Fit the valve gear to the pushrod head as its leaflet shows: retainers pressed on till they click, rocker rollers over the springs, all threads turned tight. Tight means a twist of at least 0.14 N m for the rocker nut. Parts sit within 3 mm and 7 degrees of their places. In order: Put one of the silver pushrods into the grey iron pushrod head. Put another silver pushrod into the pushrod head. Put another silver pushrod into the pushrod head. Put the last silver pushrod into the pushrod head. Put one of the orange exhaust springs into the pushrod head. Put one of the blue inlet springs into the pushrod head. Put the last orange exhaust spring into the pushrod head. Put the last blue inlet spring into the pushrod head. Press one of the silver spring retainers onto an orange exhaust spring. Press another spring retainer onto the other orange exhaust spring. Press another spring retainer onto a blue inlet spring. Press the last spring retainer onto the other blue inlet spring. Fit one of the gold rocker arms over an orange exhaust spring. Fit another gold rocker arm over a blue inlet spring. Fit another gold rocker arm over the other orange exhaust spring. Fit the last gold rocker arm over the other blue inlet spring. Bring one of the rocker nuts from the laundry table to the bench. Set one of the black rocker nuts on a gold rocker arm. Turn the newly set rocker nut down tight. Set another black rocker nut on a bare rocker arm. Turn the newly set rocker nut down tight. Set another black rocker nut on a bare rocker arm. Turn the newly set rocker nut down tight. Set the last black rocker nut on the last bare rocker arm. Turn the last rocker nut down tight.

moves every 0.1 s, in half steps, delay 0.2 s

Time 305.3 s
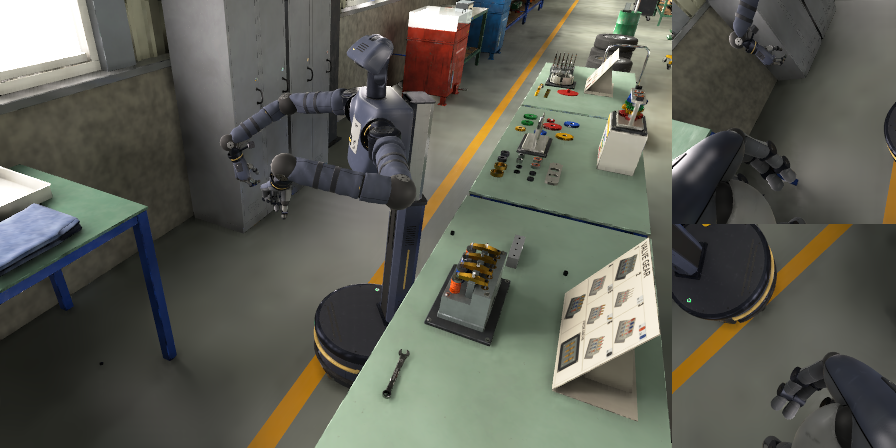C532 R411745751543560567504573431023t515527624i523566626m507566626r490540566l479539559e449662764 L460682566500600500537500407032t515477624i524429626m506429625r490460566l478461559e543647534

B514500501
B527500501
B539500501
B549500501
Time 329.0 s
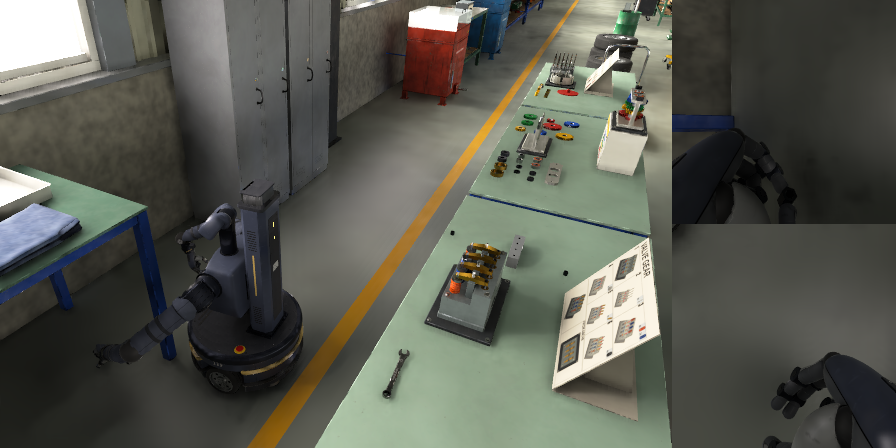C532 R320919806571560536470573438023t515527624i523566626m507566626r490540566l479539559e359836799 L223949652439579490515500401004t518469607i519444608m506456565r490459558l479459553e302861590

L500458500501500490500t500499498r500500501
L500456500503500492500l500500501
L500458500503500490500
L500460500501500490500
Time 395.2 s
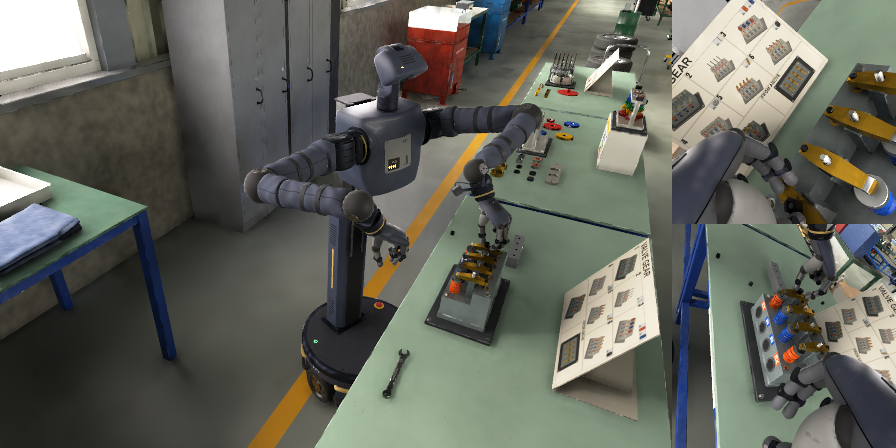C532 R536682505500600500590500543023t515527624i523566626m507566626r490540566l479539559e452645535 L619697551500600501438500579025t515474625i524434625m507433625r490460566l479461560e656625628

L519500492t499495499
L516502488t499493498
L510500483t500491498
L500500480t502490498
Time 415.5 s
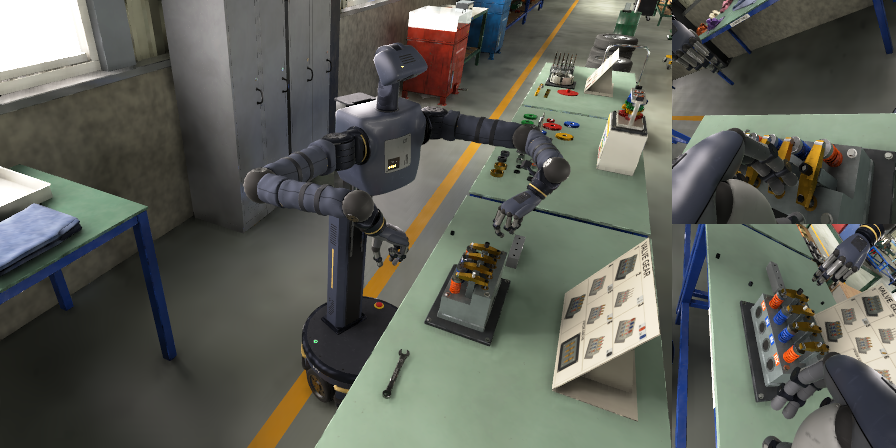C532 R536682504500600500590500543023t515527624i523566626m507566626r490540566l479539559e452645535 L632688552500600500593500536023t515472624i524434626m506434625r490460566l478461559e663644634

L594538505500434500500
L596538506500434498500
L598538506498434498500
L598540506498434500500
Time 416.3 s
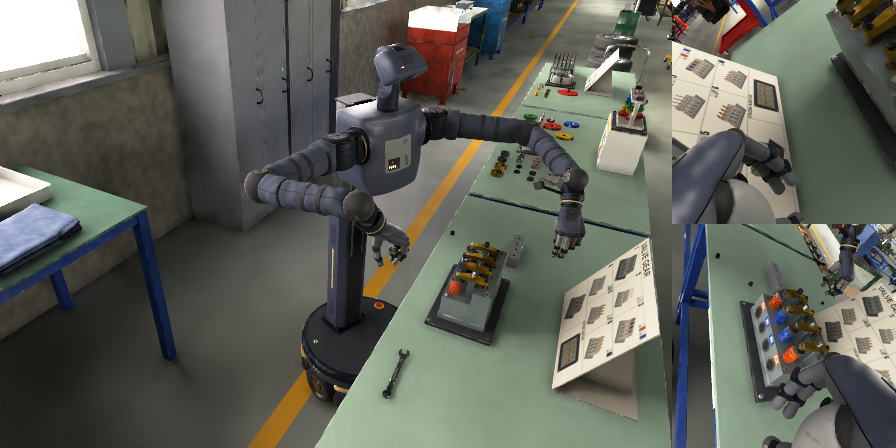C532 R536682505500600500590500543023t515527624i523566626m507566626r490540566l479539559e452645535 L676705555499600500518500598023t515472624i524434626m506434625r490460566l478461559e670648655

L596540504500434498500
L596540504500434498500e495496473
L598540504500434498500
L595538501500436498500
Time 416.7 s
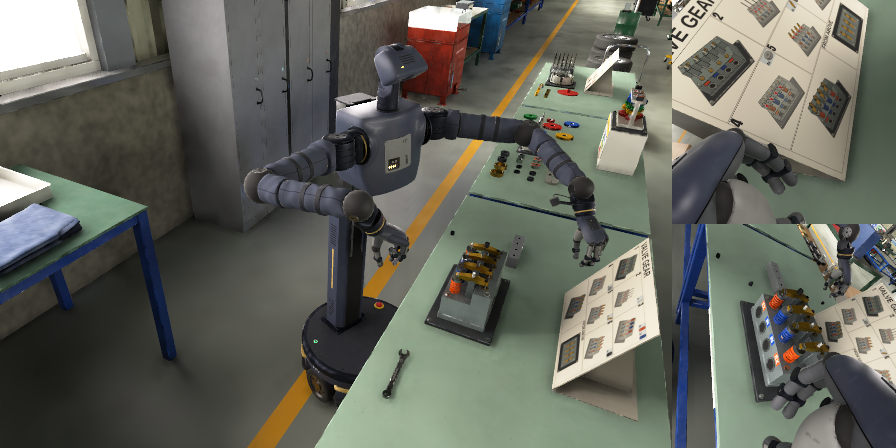C532 R536682505500600500590500543023t515527624i523566626m507566626r490540566l479539559e452645535 L697714556499600500468500595023t515472624i524434626m506434625r490460566l478461559e670648655

L584538502500442498500
L572534503500450498500
L546538502502468498500
L522538501502484498500
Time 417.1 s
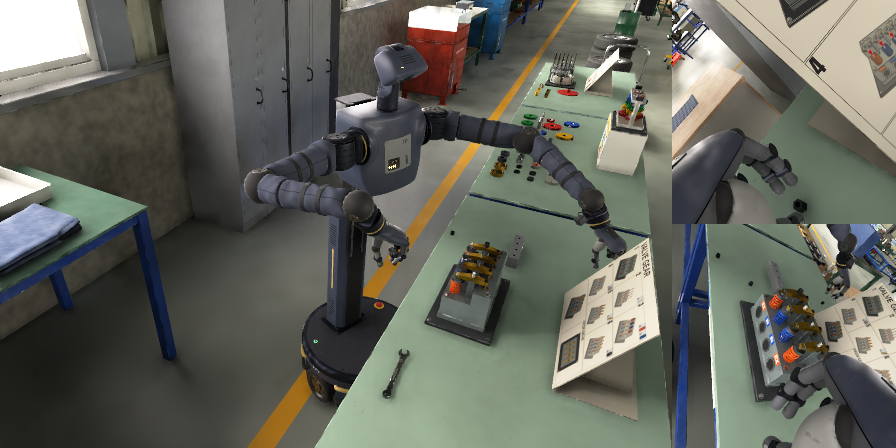C532 R536682504500600500590500543023t515527624i523566626m507566626r490540566l479539559e452645535 L717722557499600499429500570023t515472624i524434626m506434625r490460566l478461559e667651645

L506524499
hold
hold
hold
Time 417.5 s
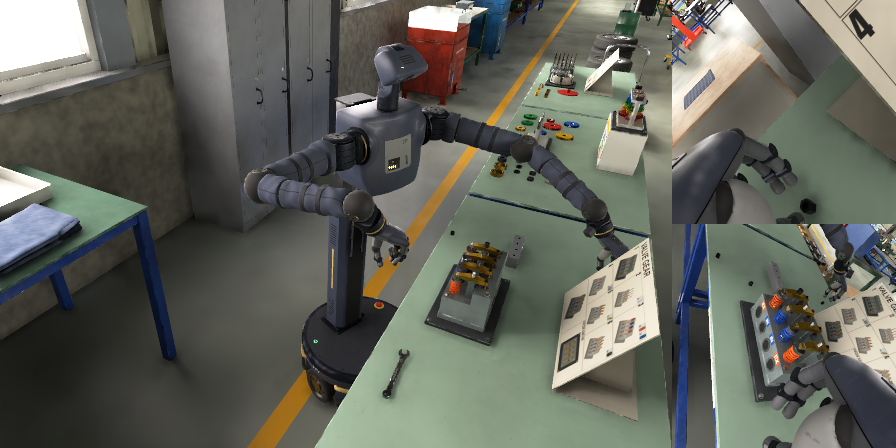C532 R536682504500600500590500543023t515527624i523566626m507566626r490540566l479539559e452645535 L722729557500600500421499562023t515472624i524434626m506434625r490460566l478461559e664656638

L500514500
L500526500
L500530498500498500500
L500528498
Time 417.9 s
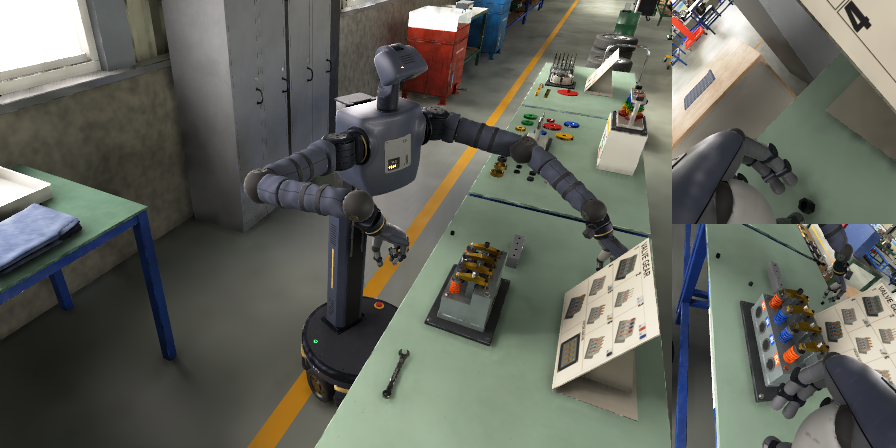C532 R536682505500600500590500543023t515527624i523566626m507566626r490540566l479539559e452645535 L722731557500600500421500562023t515472624i524434626m506434625r490460566l478461559e664657638

L498524500
L500522502
L500512500
hold
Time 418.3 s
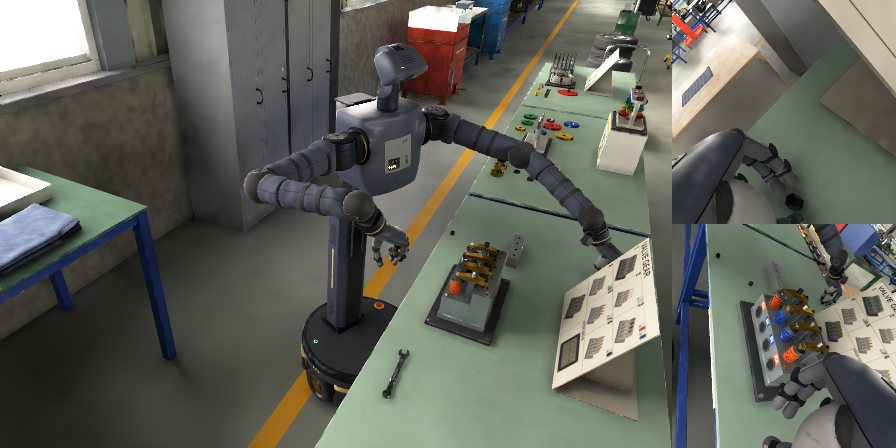C532 R536682504500600500590500543023t515527624i523566626m507566626r490540566l479539559e452645535 L722736557500600500421500561023t515472624i524434626m506434625r490460566l478461559e663661636

L500500500
hold
Lt500496500i500506500m500504500
Lt500495500m500505500
Li500507499m500505500
Lt500496500i500507499m500505500
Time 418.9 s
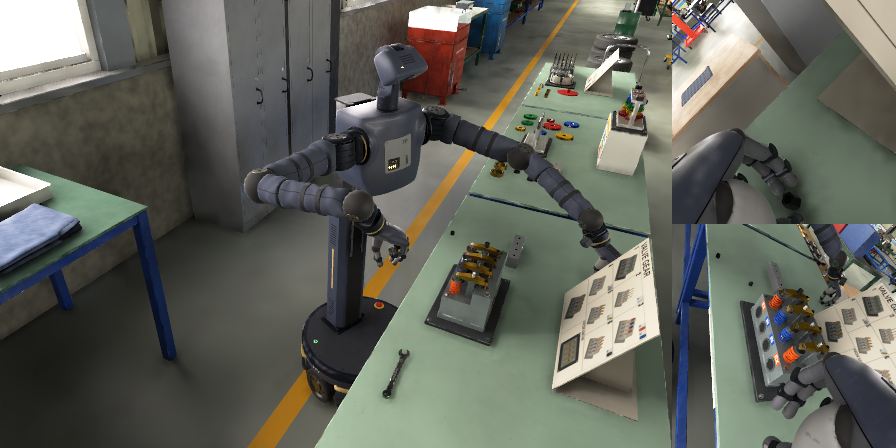C532 R536682505500600500590500543023t515527624i523566626m507566626r490540566l479539559e452645535 L722737556500600500421500561022t515472624i524435626m506435625r490460566l478461559e662662635

Lt500496500i500506500m500505500
Lt500496500m500505500
Lt500499500i500505500m500503500
Lt500497499i500502499m500501499
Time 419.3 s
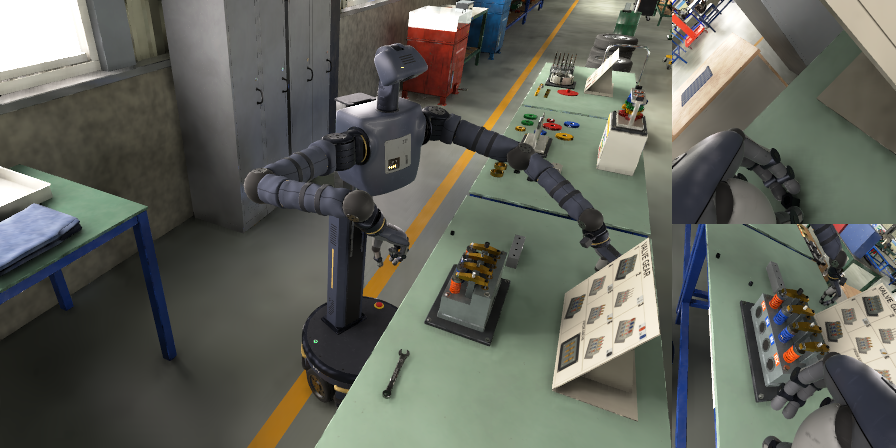C532 R536682504500600500590500543023t515527624i523566626m507566626r490540566l479539559e452645535 L722737556500600500421500561009t515467624i524444625m506441625r490460566l478461559e662662635

Lt501492497i499503498m500503498r500500498l501499498
Lt501491497r500500497
L500496500i499503499m500504498l501499497
L498478500m499505498r500500497e505476507
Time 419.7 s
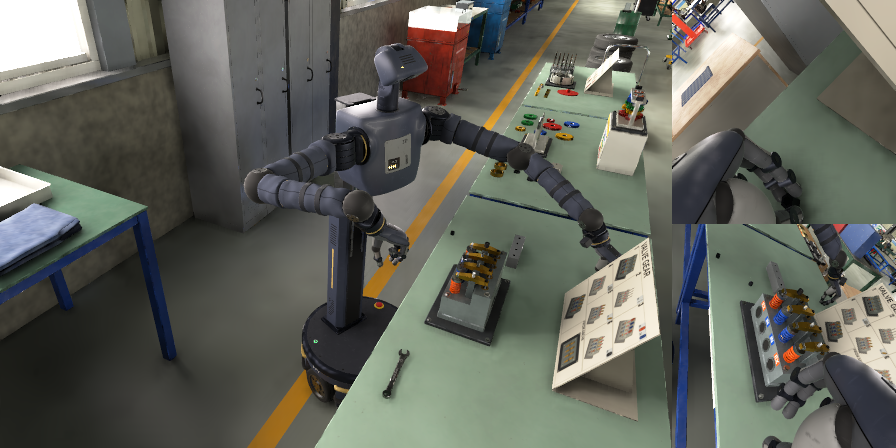C532 R536682505500600500590500543023t515527624i523566626m507566626r490540566l479539559e452645535 L722737556500600500421500561006t515466624i524446625m507442625r490460566l478461559e662662635

L494458499t500494499r500500497l500500498
L476440497500494498500l500500498
L452434494500488500500r500500497l500500498
L425438489500482500500
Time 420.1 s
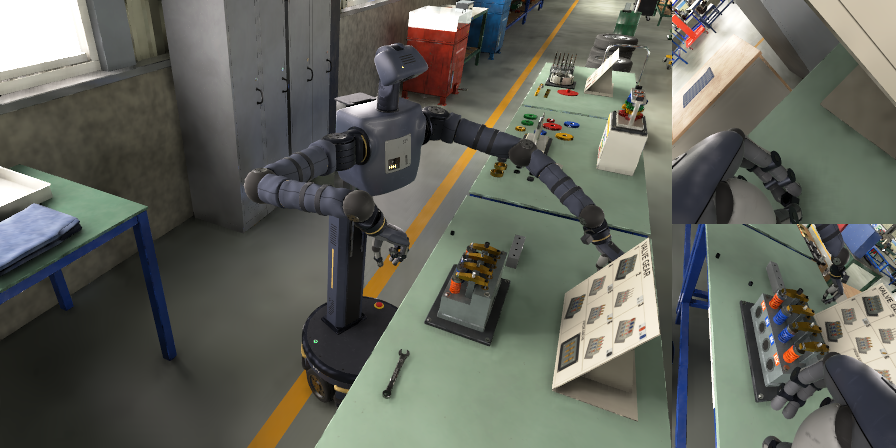C532 R536682504500600500590500543023t515527624i523566626m507566626r490540566l479539559e452645535 L721733556500600500421500561005t515465624i524446625m506442625r490459562l479460556e663658637

L403448486500478500500t500493498r500499497l500499498
L393456483500476500500e495448491
L391458483502474502500
L391458483502474502500
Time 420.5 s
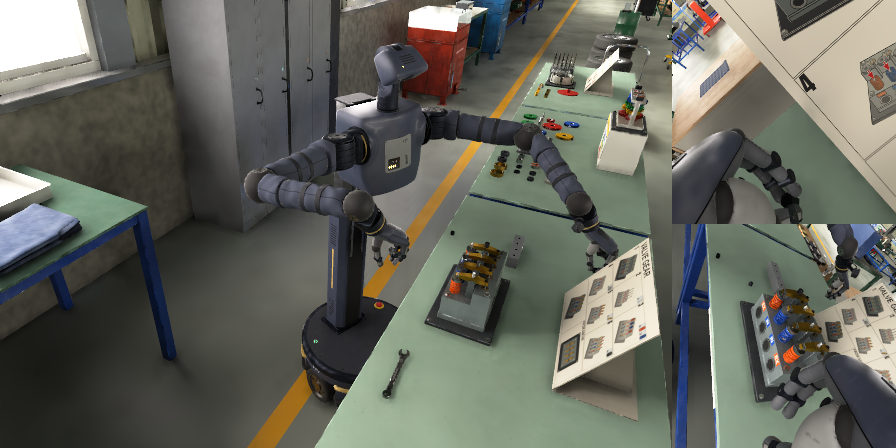C532 R536682505500600500590500543023t515527624i523566626m507566626r490540566l479539559e452645535 L706720554501600500414501550005t515465624i524446625m506443625r490459559l479460554e666645641

L391458483502474500500r499499499
L391458483502474500500e473468454
L390458481502474502500e468468450
L390458481502476502500e464474447
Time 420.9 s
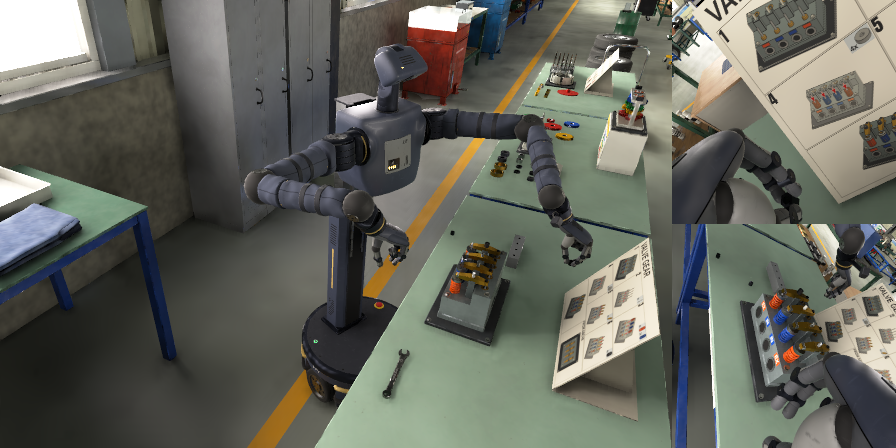C532 R536682505500600500590500543023t515527624i523566626m507566626r490540566l479539559e452645535 L682710551501600500405501532005t515465624i524446625m506443625r490459558l478459553e663636636

L389458483502476500500e458476445
L389458483502474500500e451474442
L389458483500474502500e447478441
L389458483500474502500e443484441
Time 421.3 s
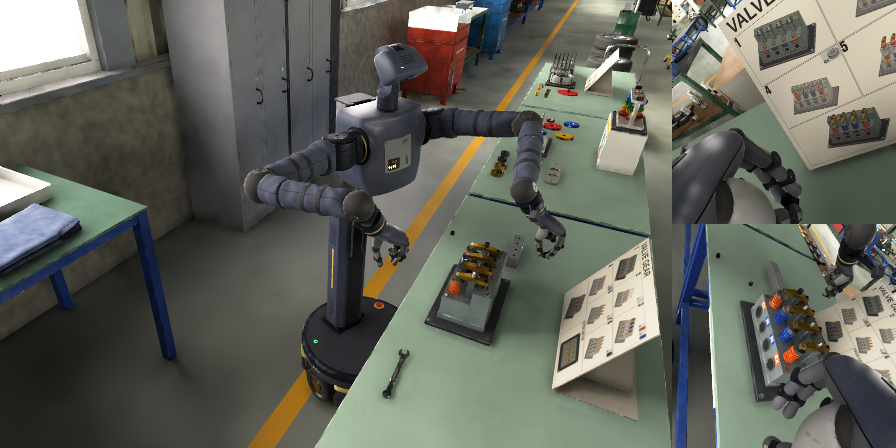C532 R536682504500600500590500543023t515527624i523566626m507566626r490540566l479539559e452645535 L658701547501600500401501514005t515465624i524446625m506443625r490458557l478459553e655630625

L389458483502474502500e437486440
L390460481502476502500e431488441
L393464483502476500500e432502445
L405482487502478500500e443530451
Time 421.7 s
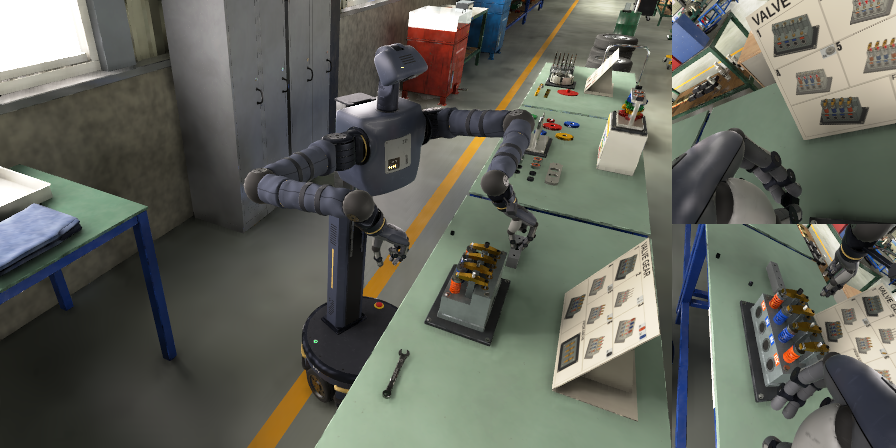C532 R536682504500600500590500543023t515527624i523566626m507566626r490540566l479539559e452645535 L634692543500600500400500493005t515465624i524446625m506443625r490458557l478459553e643625613

L423504489500482502500e457548459
L457526493500490502500e475544475
L484536498500496500500
L498524500
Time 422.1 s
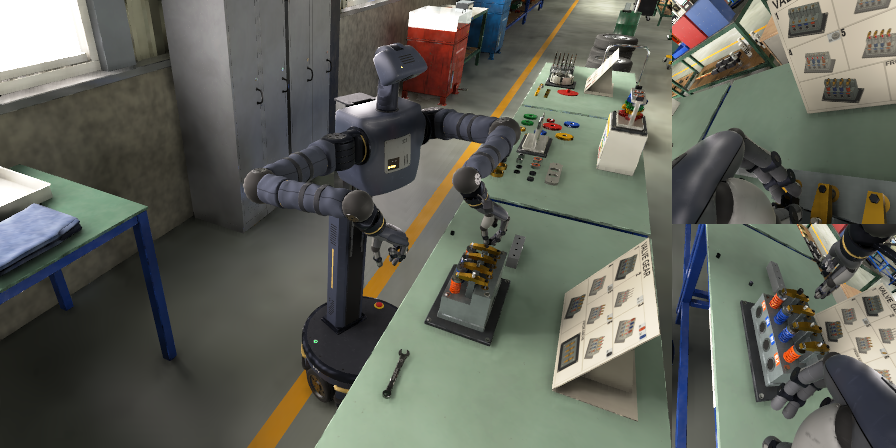C532 R536682504500600500590500543023t515527624i523566626m507566626r490540566l479539559e452645535 L613688540500600500403500477005t515465624i524446625m506443625r490458557l478459553e630630602

hold
hold
hold
L502506500
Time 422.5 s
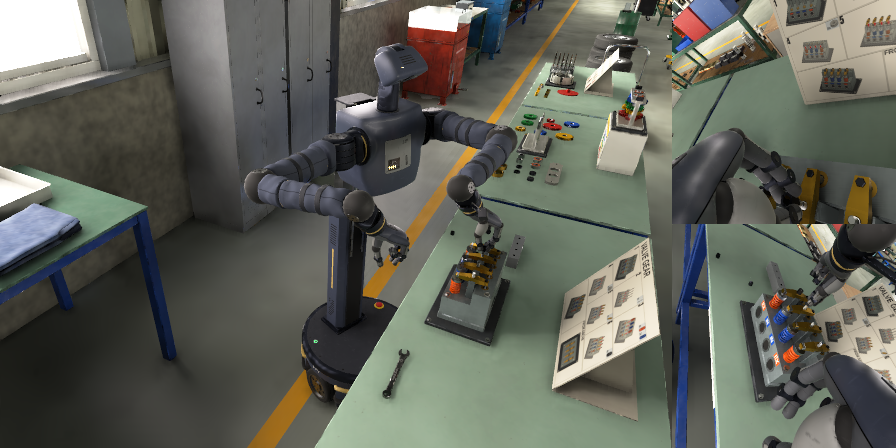C532 R536682504500600500590500543023t515527624i523566626m507566626r490540566l479539559e452645535 L611693540500600500403500475005t515465624i524446625m506443625r490458557l478459553e629634600

L502512500
L502512500
L500508500t499493498m501503499
L500510500
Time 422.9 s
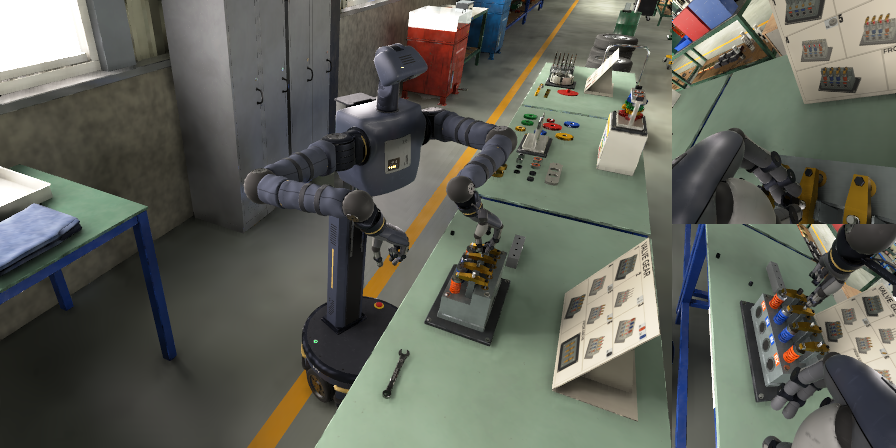C532 R536682504500600500590500543023t515527624i523566626m507566626r490540566l479539559e452645535 L611694540500600500403500475005t515465624i524446625m506443625r490458557l478459553e629635600

L500510500
L500506500
hold
hold
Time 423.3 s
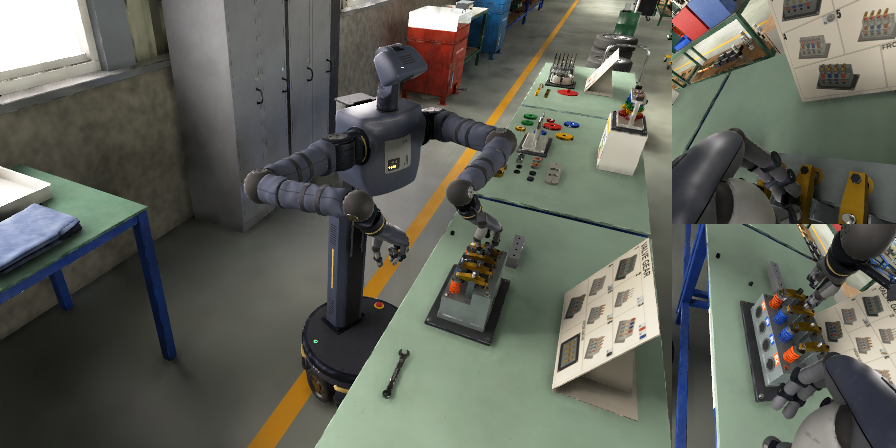C532 R536682504500600500590500543023t515527624i523566626m507566626r490540566l479539559e452645535 L611696539500600500403500475005t514465624i524446625m507442626r490458557l478459553e629637600

L500502502500538500500t502490497i499505498m499506497l500500499
L500502502500578500500t502489496m499507497r500499499l500499499
L502500502500596502500i498506498
L502500502500602502500r500499499e574496557
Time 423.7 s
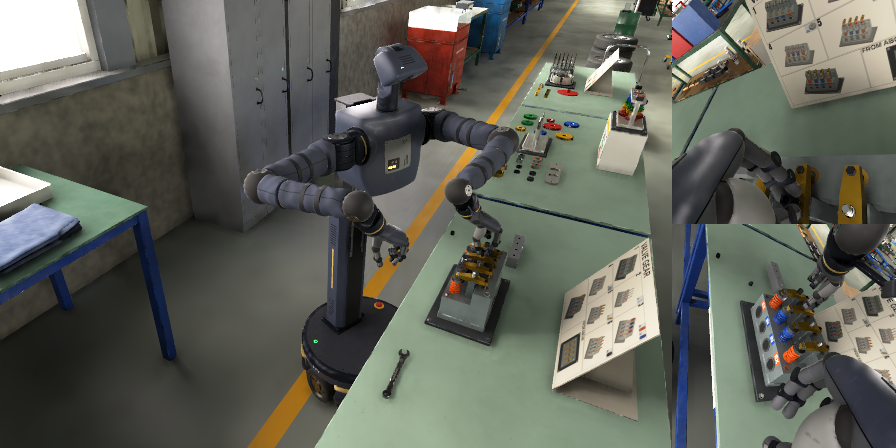C532 R536682504500600500590500543023t515527624i523566626m507566626r490540566l479539559e452645535 L611696539500600500400500496004t514464624i524447625m506442625r490458557l478459552e631636601

L502500502500604500500t501489497l500500499
L500500502500596500500
L500500502500560500500
hold
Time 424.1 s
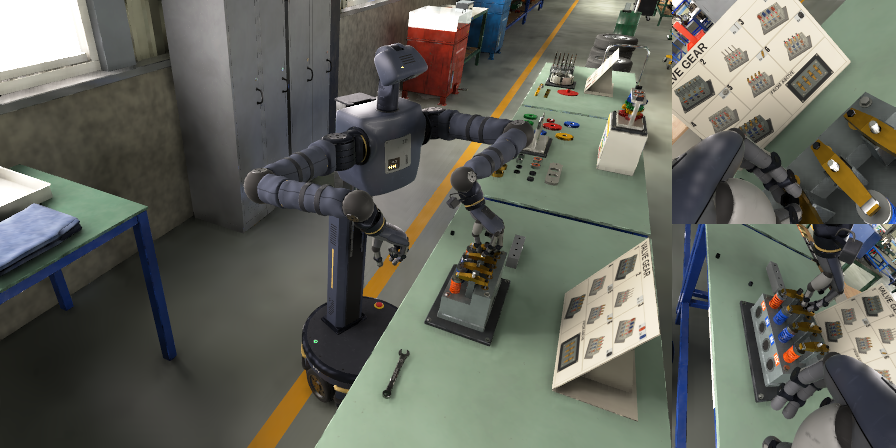C532 R536682504500600500590500543023t515527624i523566626m507566626r490540566l479539559e452645535 L611696540500600500426500567004t515464624i523446625m506443625r490457556l478458551e646634613

hold
hold
Lt500493498i499504499m500504499
Lt500498499i500501499m500501499
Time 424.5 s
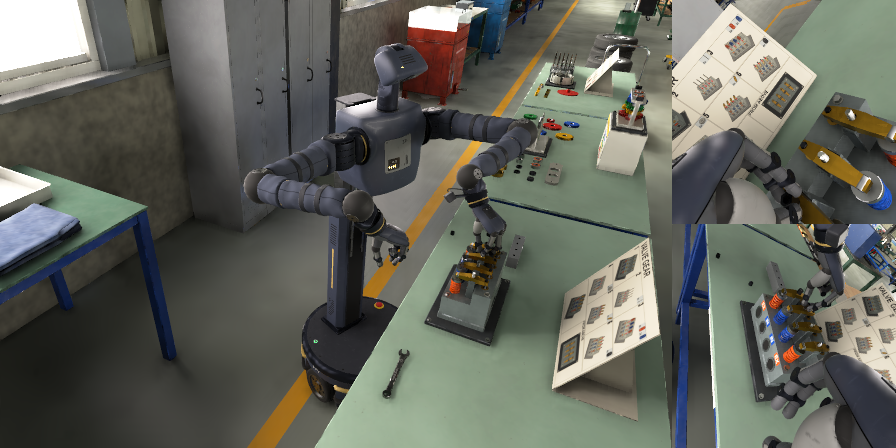C532 R536682504500600500590500543023t515527624i523566626m507566626r490540566l479539559e452645535 L611696540501600500438500579004t515464624i523446625m506443625r490457556l478458551e651635618

Lt500501500i500499500m500499500
L502502500500500500500t500502500i500498500m500498500
Lt500503500i500497500m500497500
Lt500504500i500496500m500496500
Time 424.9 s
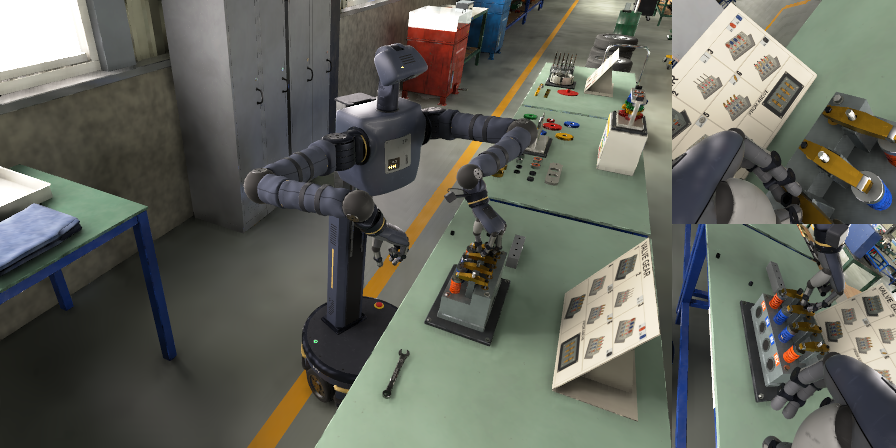C532 R536682504500600500590500543023t515527624i523566626m507566626r490540566l479539559e452645535 L611696540500600500438500578007t515465624i524445626m506442625r490457556l478458551e651635618

Lt500508500i500488500m500492500r500502503l501502504
Lt500505500i500489500m500494500r500501503l501501503
Li500493500r500502507l501502506
Li500499500r500500504
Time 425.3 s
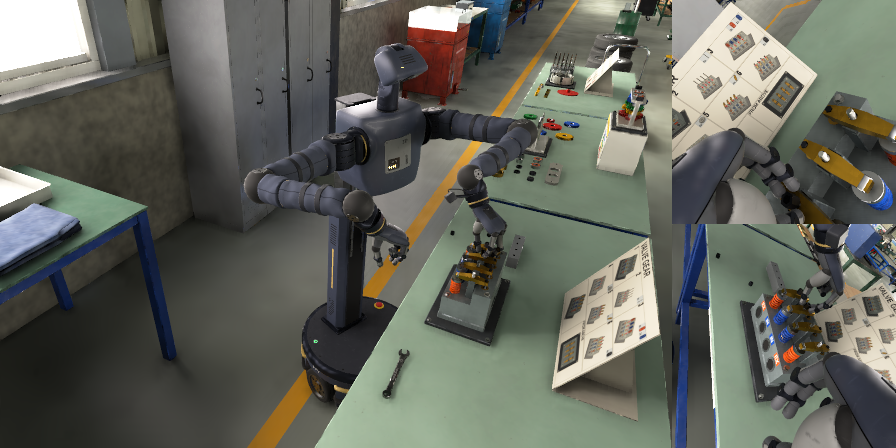C532 R536682505500600500590500543023t515527624i523566626m507566626r490540566l479539559e452645535 L611697540500600500438500579020t515471624i524437626m506436625r490458558l478460553e651635618

L500498500r500500504l500500503
L507498493r500500502l500500502
L514498488r500500502
L515498492
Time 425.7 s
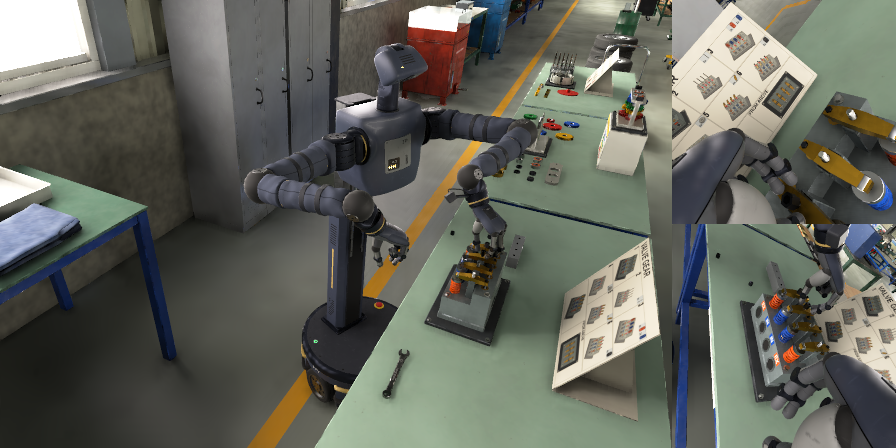C532 R536682504500600500590500543023t515527624i523566626m507566626r490540566l479539559e452645535 L611696540500600500438500579024t515473624i524434626m506433625r490459563l478460557e651635618

L516498500r500500501l501500501
L516500498r500501501l501500501
L517500494t499495499
L516500488t499494499r500501501
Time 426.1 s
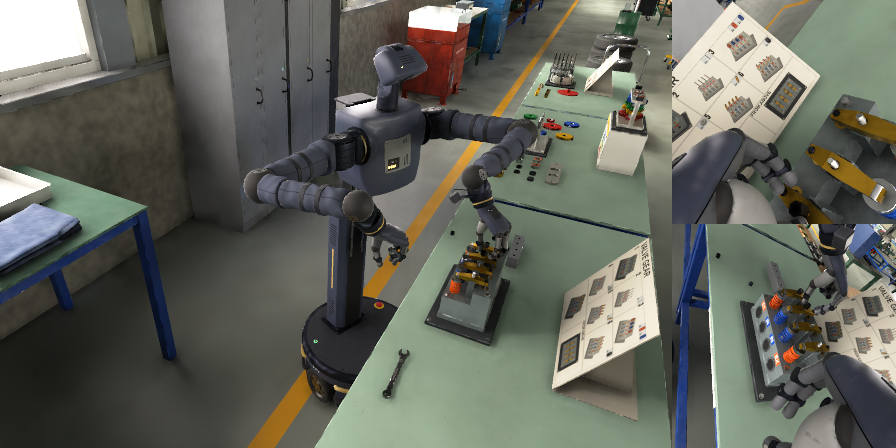C532 R536682505500600500590500543023t515527624i523566626m507566626r490540566l479539559e452645535 L614696538500600500438500579028t516477625i524434626m506433625r490459565l478461559e651635619

L510500483t500492499
L500500482t502491499
L492500483t505492499e489494489
L486498486t506494499
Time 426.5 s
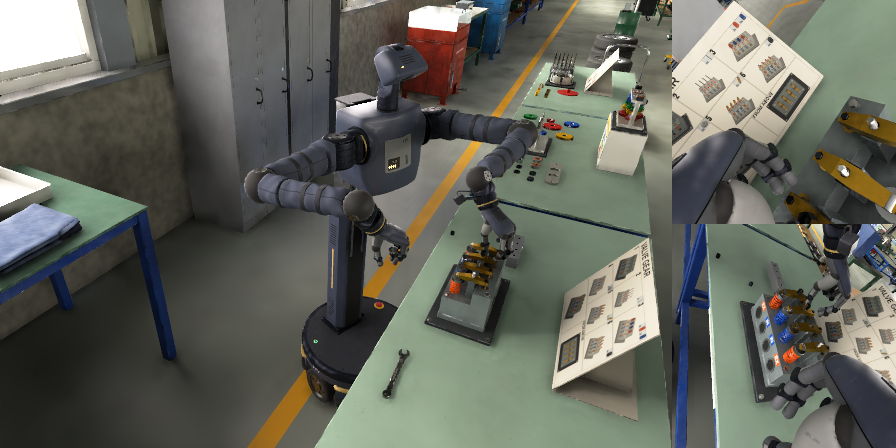C532 R536682505500600500590500543023t515527624i523566626m507566626r490540566l479539559e452645535 L617696536500600501438500579027t511475625i524434626m506433625r490460566l479461559e652636619

L479498491t508497500
L478502499t507502501
L481502508t505505502
L490500513t502506502
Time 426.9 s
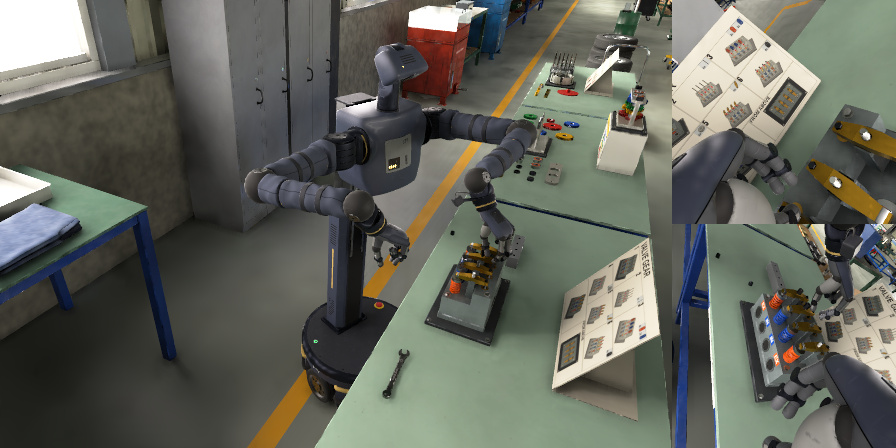C532 R536682504500600500590500543023t515527624i523566626m507566626r490540566l479539559e452645535 L614696534500600500438500579016t516464623i524434626m506433625r490460566l479461559e649635616

L496500516t499506501
L502500516t498506501
L508500515t496505500
L513500512t495503500
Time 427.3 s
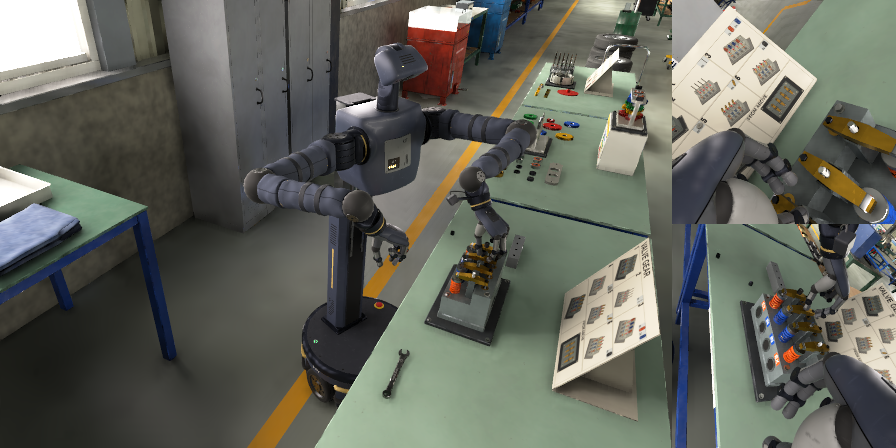C532 R536682505500600500590500543023t515527624i523566626m507566626r490540566l479539559e452645535 L612696536500600500438500579022t520471625i524434626m506433625r490460566l479461559e649635616

L517500506
L518500500t496498499
L517500494
L512500487t498495499
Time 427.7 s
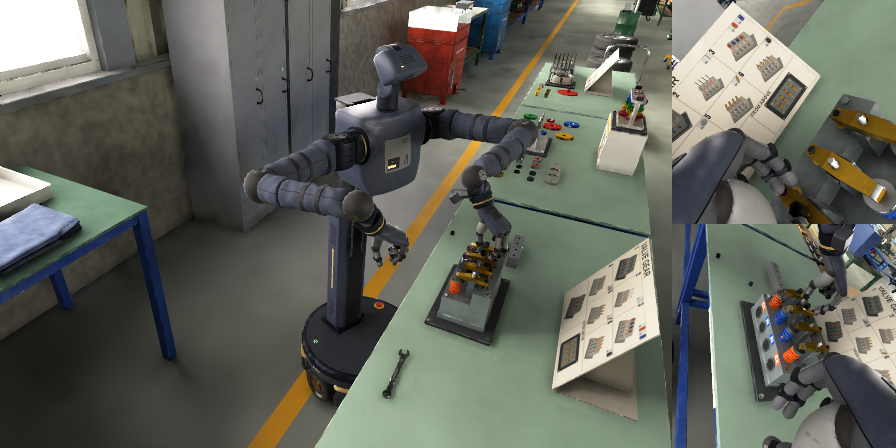C532 R536682505500600500590500543023t515527624i523566626m507566626r490540566l479539559e452645535 L615696538500600500438500579029t515478625i524434626m506433625r490460566l479461559e652635619

L504500484t500495499
L498500484
L492498483t504494500
L486498486t506494500
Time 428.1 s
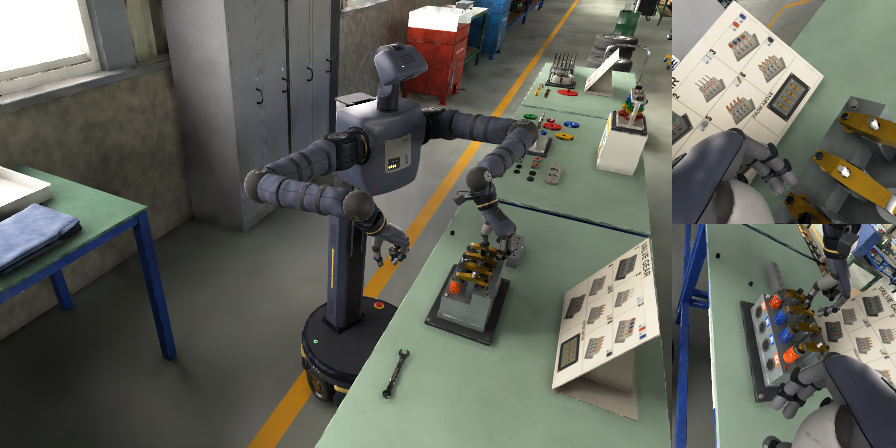C532 R536682505500600500590500543023t515527624i523566626m507566626r490540566l479539559e452645535 L617696536500600500438500578027t510476624i524434626m506433625r490460566l479461559e652635619

L479500491t508496500
L476502499t508500501
L477502505t508504502
L482502514t505508502e498492500
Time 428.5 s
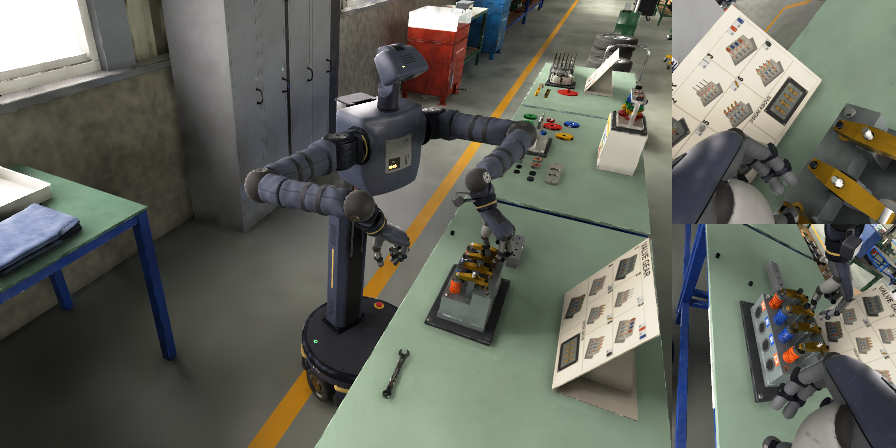C532 R536682504500600500590500543023t515527624i523566626m507566626r490540566l479539559e452645535 L615696534500600500438500578016t513465622i524434626m506433625r490460566l479461559e650636616

L492500519t502509502
L502498518t499508501
L508500515t498505501
L513502510t496503500
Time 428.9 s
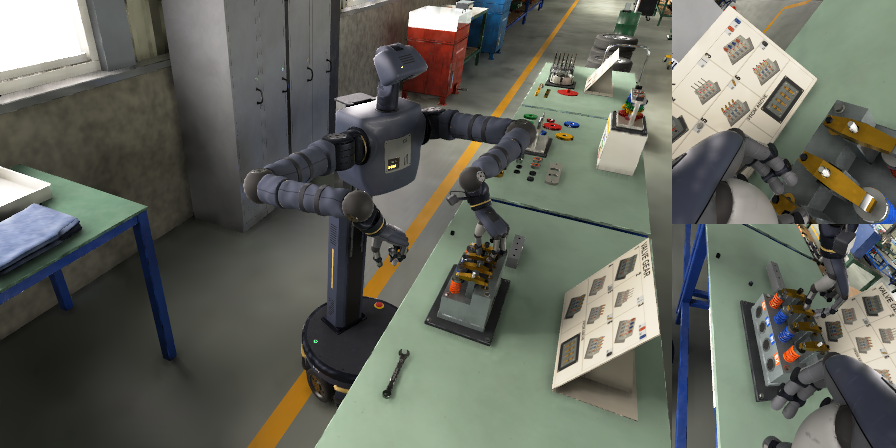C532 R536682504500600500590500543023t515527624i523566626m507566626r490540566l479539559e452645535 L612696536500600500438500579023t520472625i524434626m506433625r490460566l479461559e649635616

L515500506t496501500
L516500500t496498499
L515500494t496496499
L512500487t498494499
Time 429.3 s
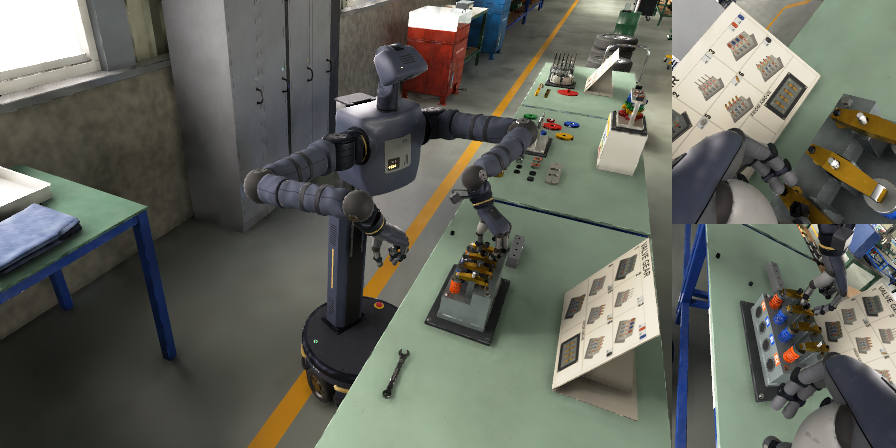C532 R536682505500600500590500543023t515527624i523566626m507566626r490540566l479539559e452645535 L614696538500600500438500579030t517479625i524434626m506433625r490460566l479461559e651635618

L506500485t499494499
L498500482t501492499
L492500483t503492499
L486500486t506493500
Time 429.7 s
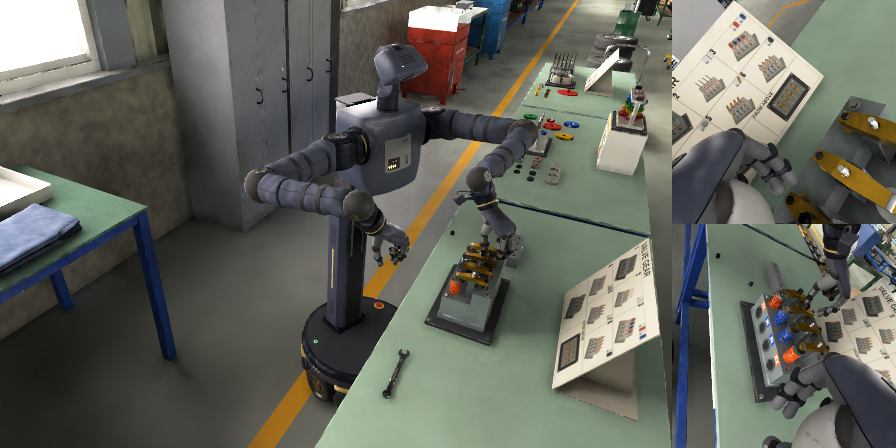C532 R536682505500600500590500543023t515527624i523566626m507566626r490540566l479539559e452645535 L617697536500600500438500578028t510477624i524434626m506433625r490460566l479461559e652635619

L479500491t507496500
L478500499t508500501
L479500508t506504501
L482500514t504507502
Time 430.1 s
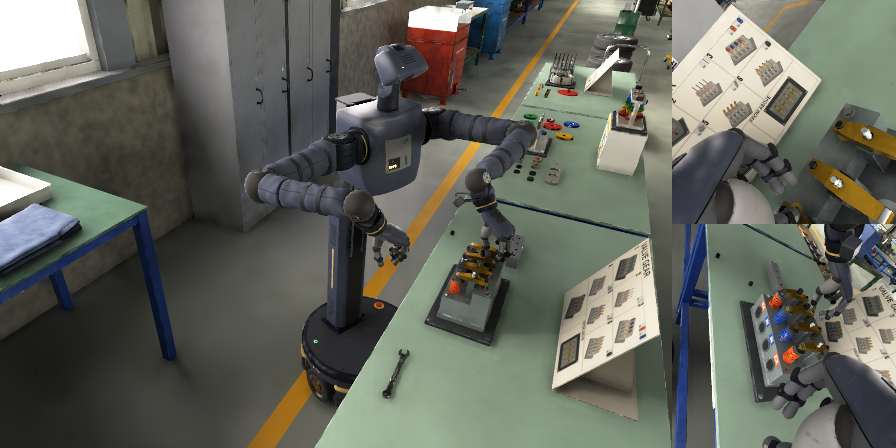C532 R536682504500600500590500543023t515527624i523566626m507566626r490540566l479539559e452645535 L615696534500600500438500578016t513465623i524434626m506433625r490460566l479461559e650636616

L490502517t501509502
L500502518t498510502
L508500517t497508501
L513500512t496505500e510494513
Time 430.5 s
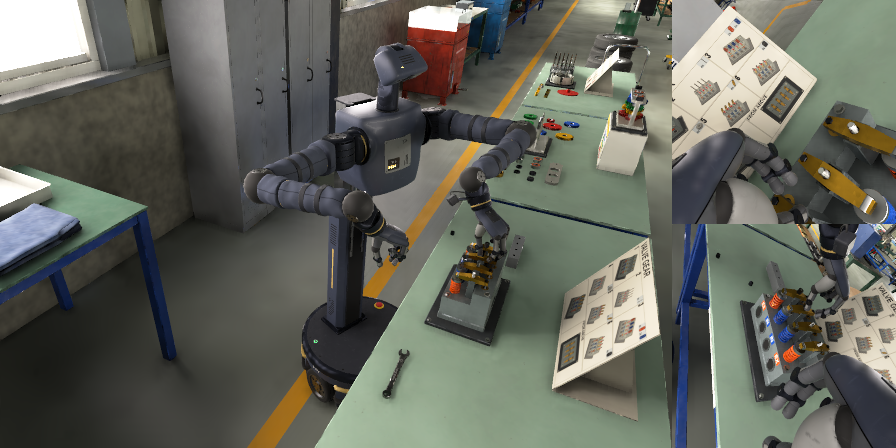C532 R536682504500600500590500543023t515527624i523566626m507566626r490540566l479539559e452645535 L612697536500600500438500579021t520470624i524434626m506433625r490460566l479461559e649636616

L517500506t495502500e509494511
L516500500t496499499e505496507
L515500494t497497499
L510500487t498495499
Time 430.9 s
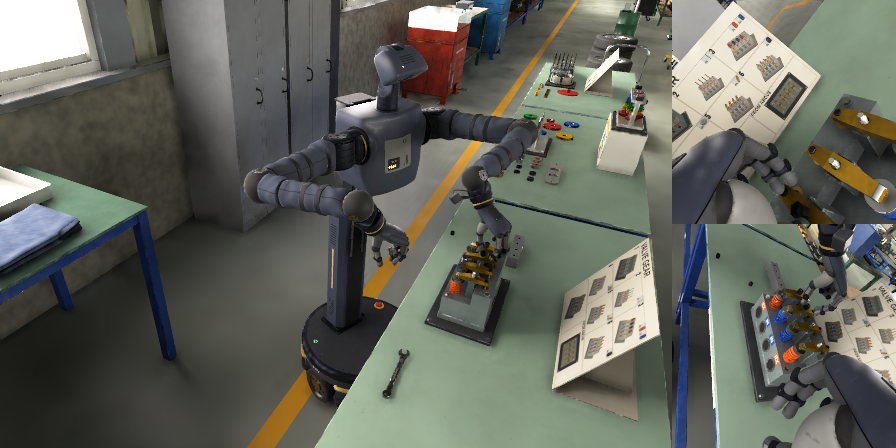C532 R536682505500600500590500543023t515527624i523566626m507566626r490540566l479539559e452645535 L615697538500600500438500578030t516479625i524434626m506433625r490460566l479461559e651635618

L504500484t500495499
L498500484t502493500
L494500485
L491498489t506492500
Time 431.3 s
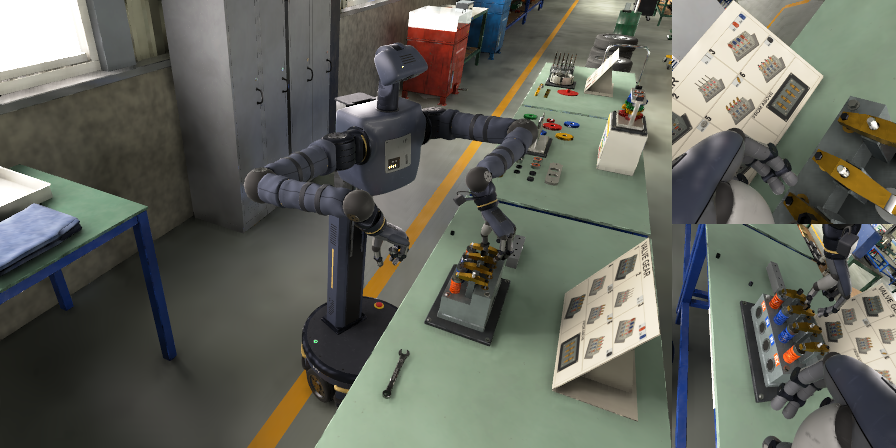C532 R536682505500600500590500543023t515527624i523566626m507566626r490540566l479539559e452645535 L617697536500600500438500578029t510478624i524434626m506433625r490460566l479461559e651635618

Lt508494500
Lt509497500
Lt507501500
Lt505504500
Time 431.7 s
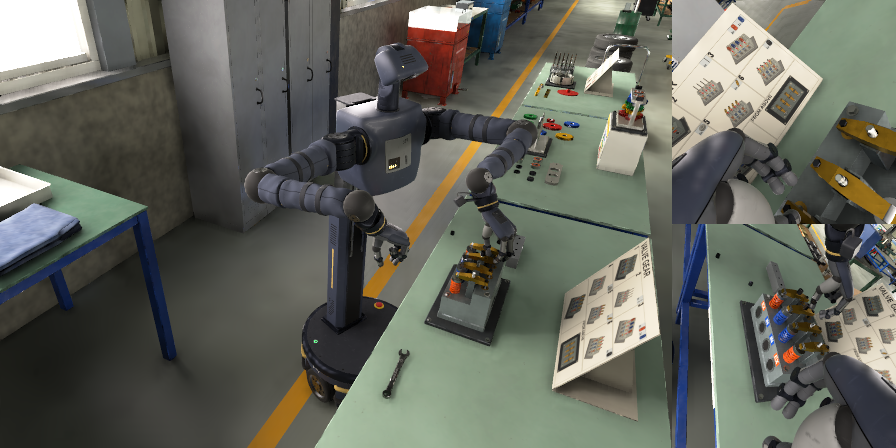C532 R536682504500600500590500543023t515527624i523566626m507566626r490540566l479539559e452645535 L616696534500600500438500579019t513467624i524434626m506433625r490460566l479461559e650635617

L496502502t503506501
L490502499t501507501
L486502498t499508502
L483500504t497508502
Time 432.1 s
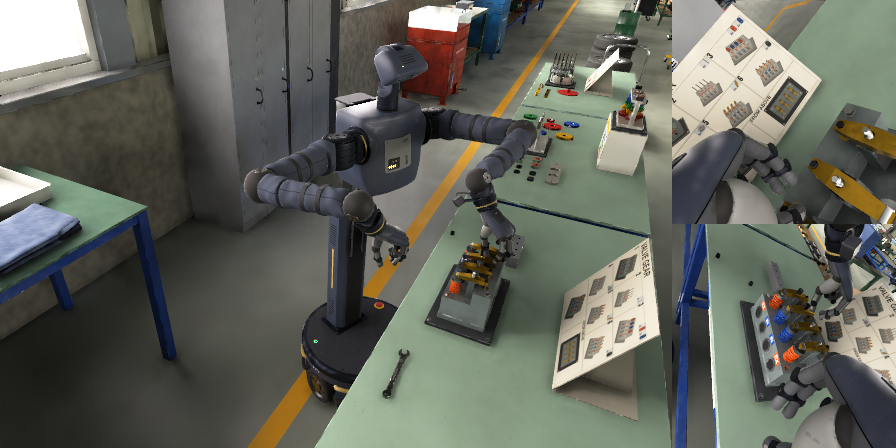C532 R536682504500600500590500543023t515527624i523566626m507566626r490540566l479539559e452645535 L615696534500600500438500579018t520467623i524434626m506433625r490460566l479461559e650635617

L485500510t496509502
L490500515
L498500518t496504500
L504500517
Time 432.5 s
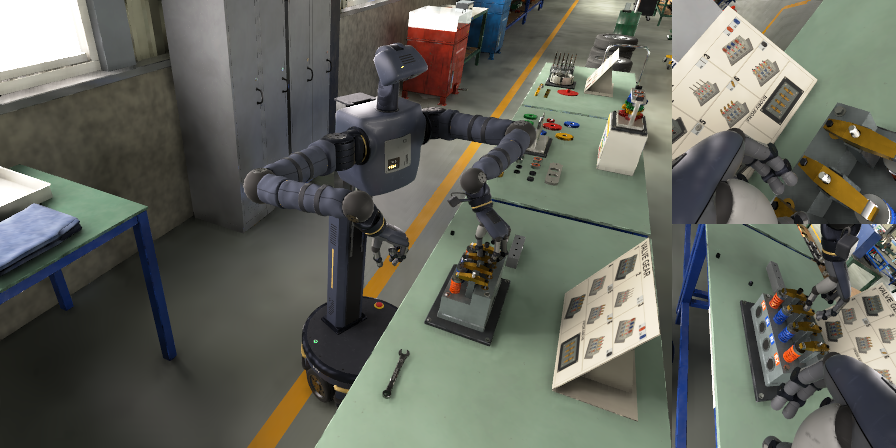C532 R536682504500600500590500543023t515527624i523566626m507566626r490540566l479539559e452645535 L612697535500600500438500579026t518475625i524434626m506433625r490460566l479461559e649635615

L508500513t498499499
L513500508t500496500
L516498504t500495500
L516500498t500494500
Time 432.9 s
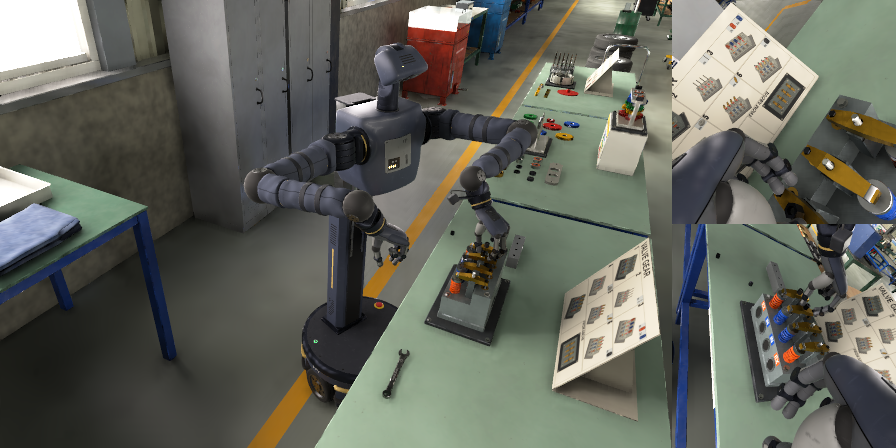C532 R536682505500600500590500543023t515527624i523566626m507566626r490540566l479539559e452645535 L613697538500600500438500578029t515478625i524434626m506433625r490460566l479461559e651635617

L513500492t501494499
L510500487
L504500482t502492498
L496500479t503492498
